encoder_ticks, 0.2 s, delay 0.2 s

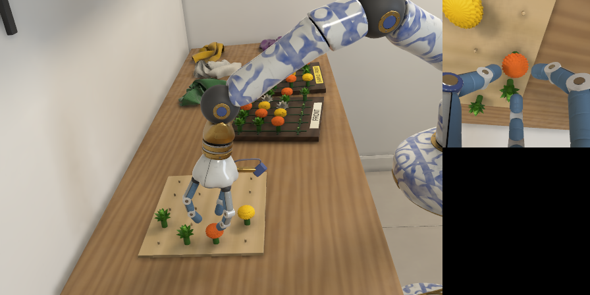R joints -34 51 -21 73 19 50 -59, 636 221 77, 17 3 -98, 34 93 9, 42, tips 0 -29 146, 25 15 147, -26 15 147. Torso joints 512. Base. Camera 469 1045 663, 14 -88 -45, -99 -10 -11
1664,2628,1808,2873,2265,2613,1375,42,0,-29,146,25,15,147,-26,15,147,512,0,0,2048

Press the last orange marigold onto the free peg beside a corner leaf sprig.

1667,2639,1816,2886,2268,2587,1370,42,0,-29,146,26,15,147,-25,15,147,512,0,0,2048
